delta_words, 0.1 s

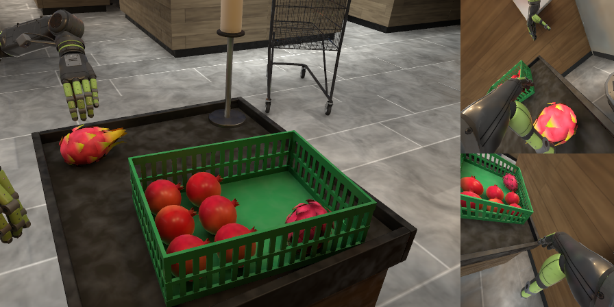R -330 376 434, 0 100 0, 96 0 -29, 96, tips 15 -12 123, 21 106 124, 4 106 125, -13 107 122, -28 104 102. L -353 423 865, 9 98 -20, -38 22 90, 96, tips 15 25 116, 21 -119 116, 4 -119 117, -13 -120 113, -28 -115 94. Camera 563, 2 52 86, 100 -4 0

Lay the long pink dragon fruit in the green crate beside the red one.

R right 0 L down 35 cw 1t500500500i500501501m500500500r500501501l500499499
